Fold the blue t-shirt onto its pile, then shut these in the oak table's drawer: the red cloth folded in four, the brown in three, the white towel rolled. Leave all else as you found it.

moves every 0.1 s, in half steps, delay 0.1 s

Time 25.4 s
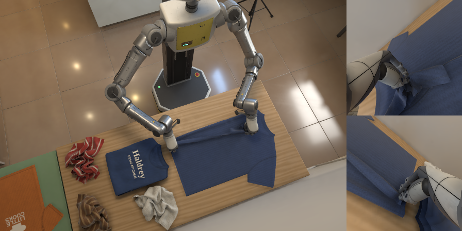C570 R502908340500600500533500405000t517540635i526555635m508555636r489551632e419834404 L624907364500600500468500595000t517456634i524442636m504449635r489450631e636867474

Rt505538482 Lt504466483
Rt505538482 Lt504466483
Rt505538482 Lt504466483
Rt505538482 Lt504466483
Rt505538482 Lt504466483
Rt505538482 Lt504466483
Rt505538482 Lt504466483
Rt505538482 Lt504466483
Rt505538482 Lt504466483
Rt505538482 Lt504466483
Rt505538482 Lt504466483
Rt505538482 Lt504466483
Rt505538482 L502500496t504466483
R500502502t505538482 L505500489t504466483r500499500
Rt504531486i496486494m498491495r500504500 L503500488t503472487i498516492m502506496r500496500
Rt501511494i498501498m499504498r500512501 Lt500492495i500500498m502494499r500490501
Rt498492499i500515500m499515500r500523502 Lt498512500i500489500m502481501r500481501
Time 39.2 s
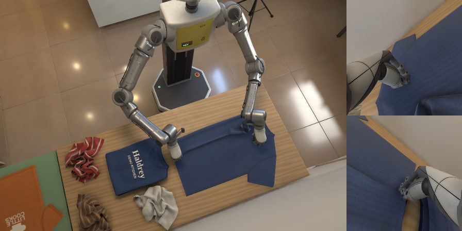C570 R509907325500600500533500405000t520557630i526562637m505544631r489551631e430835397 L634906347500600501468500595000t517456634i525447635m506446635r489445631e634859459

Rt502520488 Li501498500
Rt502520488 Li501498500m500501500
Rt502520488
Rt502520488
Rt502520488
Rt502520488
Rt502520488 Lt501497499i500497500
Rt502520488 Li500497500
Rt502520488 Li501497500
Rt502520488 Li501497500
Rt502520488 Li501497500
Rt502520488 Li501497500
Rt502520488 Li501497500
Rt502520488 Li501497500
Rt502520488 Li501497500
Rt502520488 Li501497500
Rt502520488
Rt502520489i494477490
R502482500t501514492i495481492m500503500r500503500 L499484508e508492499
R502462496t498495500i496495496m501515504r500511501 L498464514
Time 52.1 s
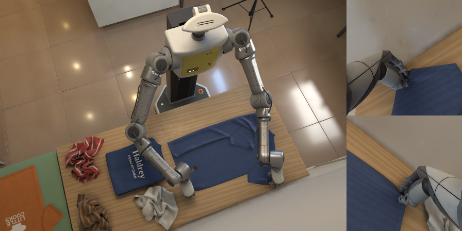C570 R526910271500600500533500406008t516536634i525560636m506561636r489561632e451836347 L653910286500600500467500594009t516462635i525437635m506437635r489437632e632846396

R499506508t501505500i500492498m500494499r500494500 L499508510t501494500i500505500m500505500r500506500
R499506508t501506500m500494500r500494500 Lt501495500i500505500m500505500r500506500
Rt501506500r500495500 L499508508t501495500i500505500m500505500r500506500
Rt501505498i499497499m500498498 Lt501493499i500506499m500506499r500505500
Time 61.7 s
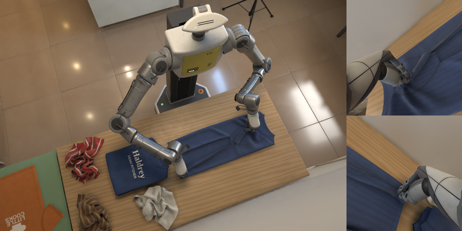C570 R516906301500600500533500406000t517543634i528552635m506554636r489551632e428835358 L624902369500600500467500594000t517456635i526442637m506446635r489448632e650874473

Rt502522491 Lt503475490
Rt502522491 Lt503475490
Rt502522491 Lt503475490
Rt502522491 Lt503475490
Rt502522491 Lt503475490
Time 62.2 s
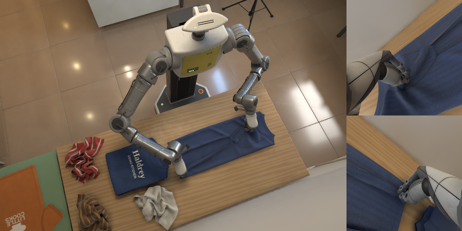C570 R515908302500600500533500406000t517543634i528552635m506554636r489551632e428835359 L624906370500600500467500594000t517456635i525442637m506446635r489448632e649874474

Rt502522491 Lt503475490
Rt502522491 L500500500t503475490
Rt502522491 Lt503475490
Rt502522491 Lt503475490
Rt502522491 Lt503475490
Rt502522491 Lt503475490
R500498500t502519492i495491496m500494497r500502500 Lt502478491i497514495m500504498r500498500
R500500498t500506497i497501500m501505499r500511501 L502498500t500493496i499502498m500494499r500492500
R500500498t498489500i498518502m501517500r500516500 L502498498t498512499i499487500m501481501r500481500
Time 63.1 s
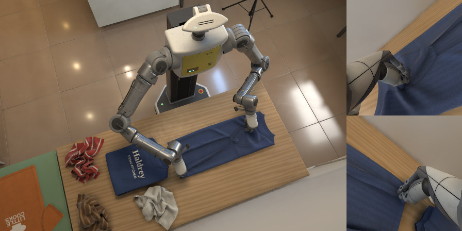C570 R515908301500600500533500406000t517543634i527551635m506554636r489552632e429835358 L624906370500600500467500594000t517456635i526442637m506446635r489448632e649874474

Rt497482500i500524501m500522500r500519500 Lt497519499i500482499m500479500r500478500
R502500502t497480500i498523498r500512499 L498502504t496522500i499481499m500483501r500484500
R501502508i499513499r500509499 L497506508t498512500i500490499r500491500
R498504516t499496500i499504500r500506500 L496506514m500498500
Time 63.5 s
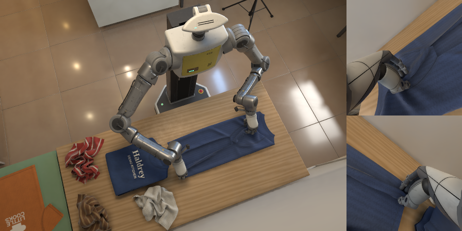C570 R516908301500600500533500406030t515528634i526573636m507574636r489571632e429835358 L624906370500600500467500594029t515472634i525427636m506426635r489426632e649874474

R495500524t500501500 L493504523
R493498527i500499500 L490500531t500499500
R490498529r500501500 L488498533i500501500
R491498527 L488500533
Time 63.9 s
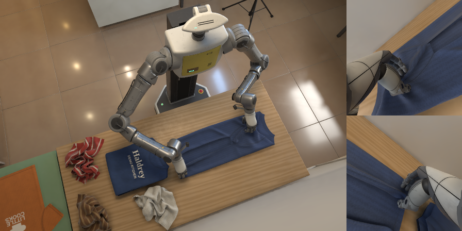C570 R515909305500600500533500406036t514524634i525577636m506577636r489577632e427836360 L622907374500600500467500594036t514476634i525423635m506423635r489423632e648875478

R493498527 L490500533
R493500527 L490500533
R493500527 L490500533e501496522
R493498527 L488500533
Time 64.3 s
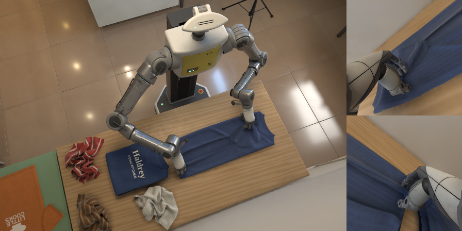C570 R513909311500600500533500406036t514525634i525576636m506577636r489577632e424836362 L620907381500600500467500594035t514475634i525424635m506423635r489423632e647875485

R491498527 L490500533
R493492525 L493494527
R496480518 L500480514
R497472510 L506472503
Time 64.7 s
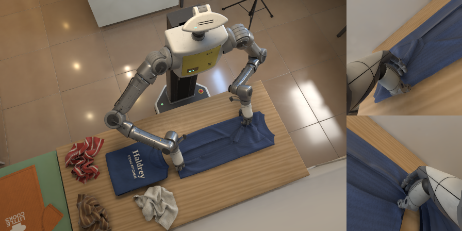C570 R511908316500600500533500406036t514525634i525576636m506577636r489577632e421835365 L618907388500600500467500594035t514475634i525424635m506424635r489423632e646874490

R497468508 L508468499
R501460508 L515464494
R507446513 L527454479
R510436513 L540448470
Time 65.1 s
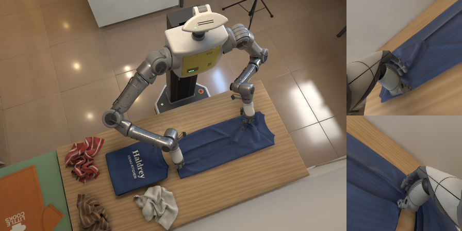C570 R511901318500600500533500406036t514525634i525576636m506577636r489577632e419831364 L620900387500600500467500594035t514475634i525424635m506424635r489423632e649873488

R514430514 L542446467
R515430512 L542446465e542470455
R513430512 L542446467
R512432514e506478485 L542446467
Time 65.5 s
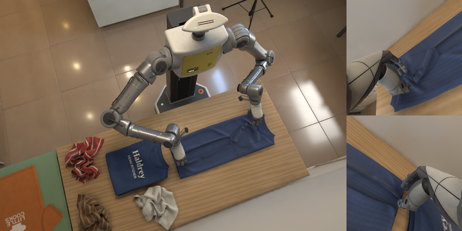C570 R513887321500600500533500406036t514525634i525576636m506577636r489577632e419825361 L629889380500600500467500594035t514475634i525424635m506424635r489423632e657867479

R512432516e508480485 L540446467
R512430514 L540446467
R510430513 L542446467
R509444511 L535456474
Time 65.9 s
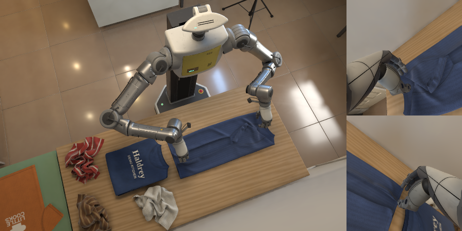C570 R516872323500600500533500406036t514525634i525576636m506577636r489577632e420819358 L638878372500600500467500594035t514475634i525424635m506424635r489423632e664861470

R505472507 L516476488
L502494498
hold
hold
